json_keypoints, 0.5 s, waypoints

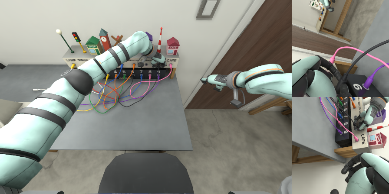R 479 -316 127, 31 -30 -90, 69 72 0, 23, tips 13 15 90, 13 64 91, 5 37 62. L 636 -73 119, 35 0 -94, 1 100 0, 5, tips 17 -28 90, 16 -51 93, 6 -38 52. Base. Head 0 46. Camera 169 -2 502, 55 0 -83, 0 -100 0
{"right": {"points": [442.5, -280.3, 236.0, 464.4, -331.2, 127.5, 494.0, -300.5, 127.5], "thumb": [13.4, 15.0, 90.3], "index": [13.4, 63.7, 91.3], "middle": [5.3, 36.8, 62.1]}, "left": {"points": [594.6, -73.3, 231.7, 636.3, -61.0, 119.2, 636.2, -85.6, 119.2], "thumb": [16.6, -27.6, 89.7], "index": [15.7, -51.4, 92.6], "middle": [5.7, -38.0, 52.4]}, "base": [0.0, 0.0, 0.000], "head": [0.003, 0.798]}

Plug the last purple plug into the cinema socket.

{"right": {"points": [441.7, -281.1, 236.5, 464.1, -331.3, 127.7, 493.3, -300.3, 127.8], "thumb": [13.3, 14.8, 90.3], "index": [13.1, 64.4, 91.3], "middle": [5.3, 37.1, 61.2]}, "left": {"points": [573.1, -37.7, 265.5, 616.3, -17.2, 153.3, 615.9, -59.9, 153.5], "thumb": [14.7, -15.0, 90.6], "index": [14.0, -64.0, 91.5], "middle": [5.7, -36.1, 60.4]}, "base": [-0.2, -0.6, 0.000], "head": [0.005, 0.796]}
